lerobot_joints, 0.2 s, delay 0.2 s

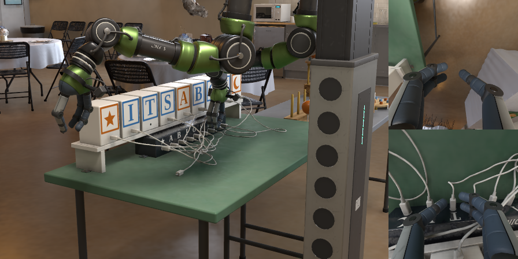R joints -4 -5 85 -33 -78 -83, 438 -231 853, 5 15 -99, -9 99 14, 22, tips 0 -20 146, 12 19 147, -12 20 147. L joints 51 1 105 -15 -67 -134, 381 590 1022, 26 0 -97, 0 100 -1, 21, tips 0 19 146, 12 -19 146, -12 -19 146. Torso joints 813. Base. Camera -579 1534 1328, 52 -82 -24, -85 -53 -1
{"right_j1.pos": -4.4, "right_j2.pos": -4.7, "right_j3.pos": 85.3, "right_j4.pos": -32.5, "right_j5.pos": -78.5, "right_j6.pos": -83.1, "right_grip.pos": 18, "right_thumb_x.pos": 0.0, "right_thumb_y.pos": -20.0, "right_thumb_z.pos": 145.9, "right_index_x.pos": 11.5, "right_index_y.pos": 18.8, "right_index_z.pos": 146.8, "right_middle_x.pos": -11.5, "right_middle_y.pos": 20.3, "right_middle_z.pos": 147.2, "left_j1.pos": 51.2, "left_j2.pos": 0.9, "left_j3.pos": 105.3, "left_j4.pos": -15.5, "left_j5.pos": -66.9, "left_j6.pos": -134.4, "left_grip.pos": 17, "left_thumb_x.pos": 0.0, "left_thumb_y.pos": 19.5, "left_thumb_z.pos": 145.5, "left_index_x.pos": 11.5, "left_index_y.pos": -18.7, "left_index_z.pos": 146.4, "left_middle_x.pos": -11.5, "left_middle_y.pos": -19.0, "left_middle_z.pos": 146.3, "t1.pos": 812.7, "forward.pos": 0.0, "left.pos": 0.0, "turn_left.pos": 0.0}

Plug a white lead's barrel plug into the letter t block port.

{"right_j1.pos": -10.9, "right_j2.pos": -20.1, "right_j3.pos": 104.0, "right_j4.pos": -32.7, "right_j5.pos": -79.6, "right_j6.pos": -87.2, "right_grip.pos": 17, "right_thumb_x.pos": 0.0, "right_thumb_y.pos": -20.7, "right_thumb_z.pos": 145.3, "right_index_x.pos": 11.5, "right_index_y.pos": 19.3, "right_index_z.pos": 146.8, "right_middle_x.pos": -11.5, "right_middle_y.pos": 18.3, "right_middle_z.pos": 147.2, "left_j1.pos": 51.2, "left_j2.pos": 0.9, "left_j3.pos": 105.2, "left_j4.pos": -15.5, "left_j5.pos": -66.9, "left_j6.pos": -134.4, "left_grip.pos": 17, "left_thumb_x.pos": 0.0, "left_thumb_y.pos": 20.1, "left_thumb_z.pos": 145.6, "left_index_x.pos": 11.5, "left_index_y.pos": -19.4, "left_index_z.pos": 146.8, "left_middle_x.pos": -11.5, "left_middle_y.pos": -19.1, "left_middle_z.pos": 146.8, "t1.pos": 812.7, "forward.pos": 0.0, "left.pos": 0.0, "turn_left.pos": 0.0}
